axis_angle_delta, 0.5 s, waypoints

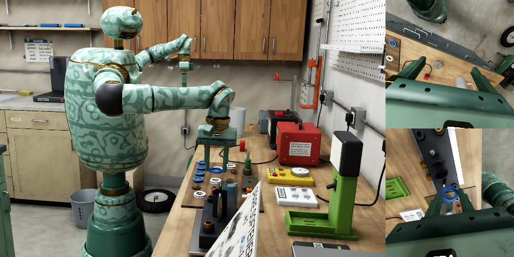R 390 -490 175, -1 1 -100, -99 17 1, 40. L 309 341 310, 0 0 -100, 0 100 0, 110. Base. Camera 276 -1489 542, 4 97 -24, 100 -4 1

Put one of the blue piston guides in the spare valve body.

right position: 1.0 -5.1 -1.9; rotation: -0.31 0.04 0.95 2.0; gripper: 3.2
left position: 0.1 0.0 0.0
base: 0.0 0.0 -0.1
